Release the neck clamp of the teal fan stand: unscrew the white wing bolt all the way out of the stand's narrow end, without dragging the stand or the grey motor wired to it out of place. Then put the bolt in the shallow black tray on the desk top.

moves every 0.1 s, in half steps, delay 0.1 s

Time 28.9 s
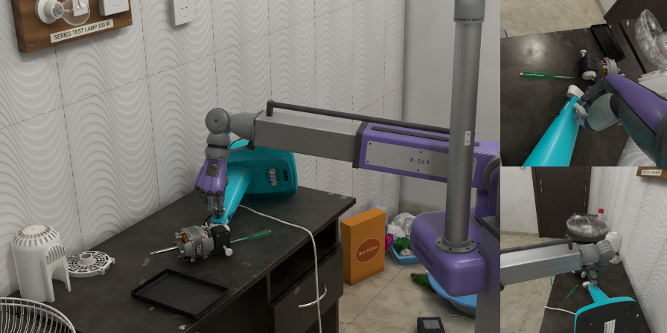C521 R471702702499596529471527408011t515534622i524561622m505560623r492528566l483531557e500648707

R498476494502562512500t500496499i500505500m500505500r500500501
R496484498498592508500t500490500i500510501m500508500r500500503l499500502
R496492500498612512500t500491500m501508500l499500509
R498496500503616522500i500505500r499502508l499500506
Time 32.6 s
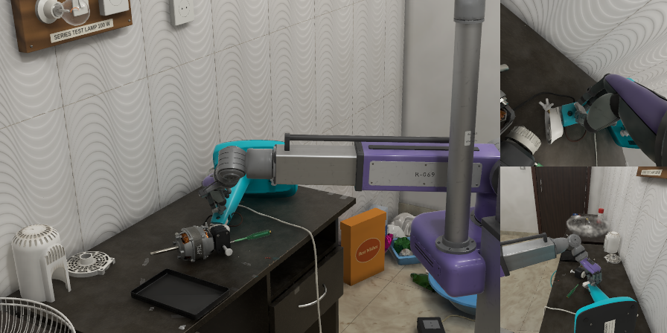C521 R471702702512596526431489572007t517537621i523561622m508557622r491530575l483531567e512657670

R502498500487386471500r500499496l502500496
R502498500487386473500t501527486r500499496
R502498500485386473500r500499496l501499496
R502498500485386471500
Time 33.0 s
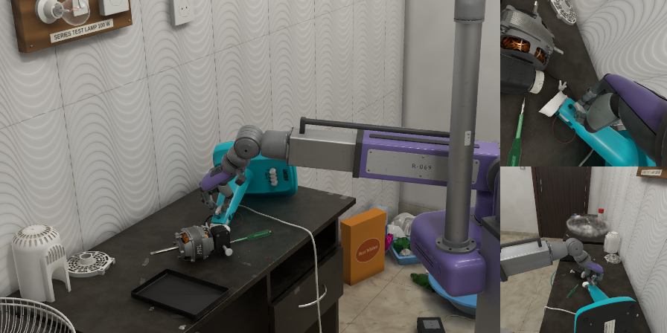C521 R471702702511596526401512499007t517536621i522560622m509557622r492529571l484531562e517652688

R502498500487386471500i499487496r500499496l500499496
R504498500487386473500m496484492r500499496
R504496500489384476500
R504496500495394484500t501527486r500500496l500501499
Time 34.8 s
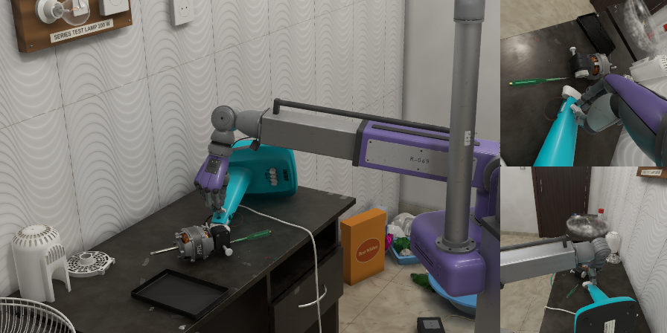C521 R470699701504596529445526421013t516534621i524563623m508561623r492528566l483531557e505646703

R498494500499614518500t499492500m499509499r499502509l499500506
R500498500507616526500l500501510
R502498498511616530500i500501500m499501500r499502508l500501507
R502498498513616533500t500500501i500499501r500502504l500501506
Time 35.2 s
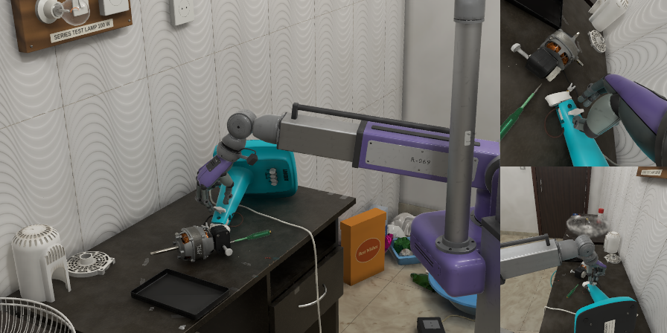C521 R470698701512596525402515489029t515526621i524571623m507569622r491530575l482532566e516648690

R500498498515616533500t500500501i500498501r500501503l500501502
R500500500515616533500i500498500l500500502
R500498500515616533500l500500502
R500498500515616531500l500500503
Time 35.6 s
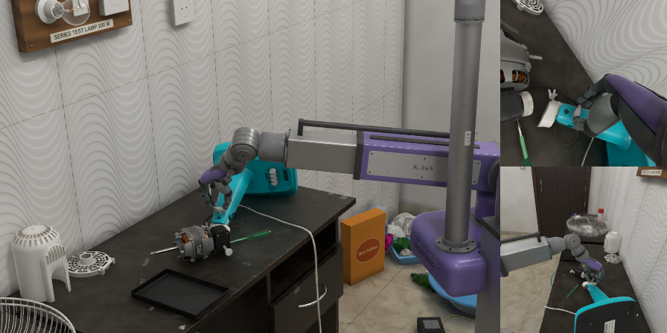C521 R470698701510597524426492567028t515526622i524569623m507569623r491531578l482532569e513653671

R500498500515616529500l500500502
R502498500515616529500
R502498500515618529500
R502498502513610527500
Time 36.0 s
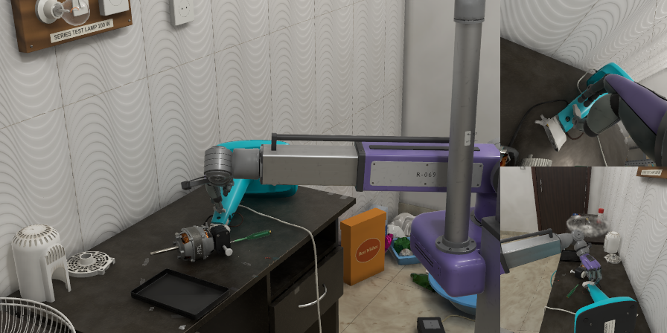C521 R470698701509597524502475597028t515526622i524569623m507569623r491531579l482532570e494657662

R500498502509572516500
R500498500504530504500
hold
hold
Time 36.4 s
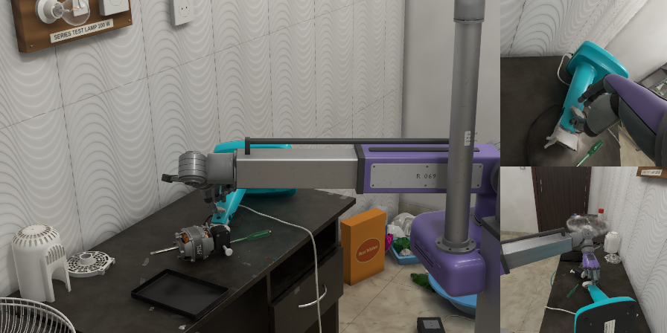C521 R470698701510596525535473590028t515526622i524569623m507569623r491531579l482532570e484658662

hold
R504508504502512504500t500504500i500498500m499497500
R506518506504522506500t500506500i500496500m499496500
R506518506502518504500m500496500
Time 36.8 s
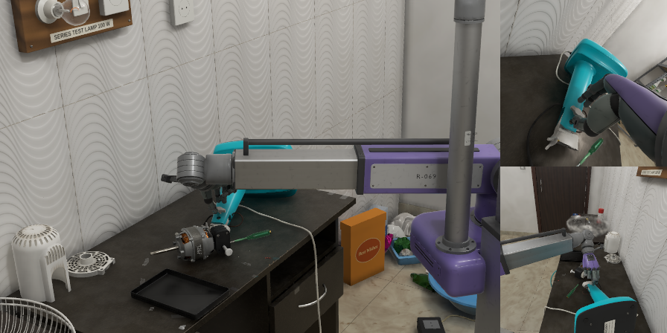C521 R470700702510596526542472586023t515529622i524567623m506567623r491531579l482532570e483660663

R504512504t500505500i500496500m500496500
Rt500505500i500496500m500496500
R502502500500498500500t500505500i500496500m500496500
R502500500500494498500i500496499m500496500
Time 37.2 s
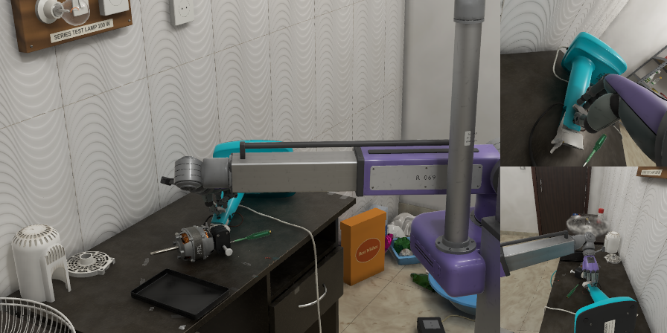C521 R471702702510596526545472585013t516534622i524562623m506562623r491531579l482532570e482661663

R502498502498484496500t499499499i500496499m500496500
R502498502494452488500m500496500
R502498502491418480500i500504500m500495500
R502498500489398474500t500506498i499502500m500499499r500500499
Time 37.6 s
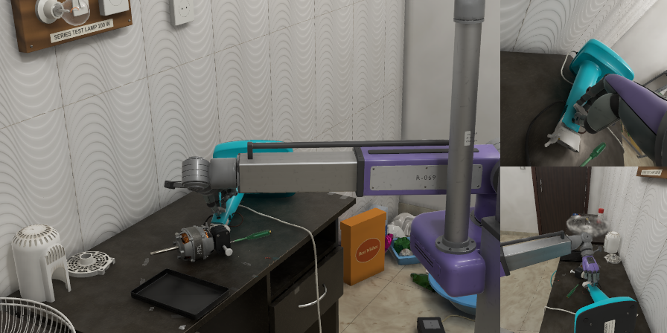C521 R471702703510596525513474596011t515533622i524560622m506558623r491531579l482532570e491661662

R502498498489388472500t502518494i499495499m500495497r500499496l501500498
R502498498489386472500t503529487i498487497m499490494l501499496
R502498500489386472500t503530485i498486496m499487493r500499496l502499496
R502496502487386471500t503528486i498486496m499486493r500499496l502499496
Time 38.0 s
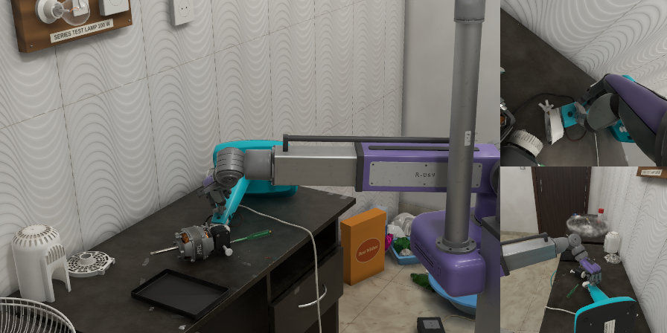C521 R471702702512596525435488575007t516537621i523561622m506558622r491530576l483531566e511657669

R502496502487386471500m499485493r500499496l501500496
R504496502487386473500r500499496l501499496
R502496500487388473500r500499496l501499496
R502496502487386471500i497485495r500499496l501500496
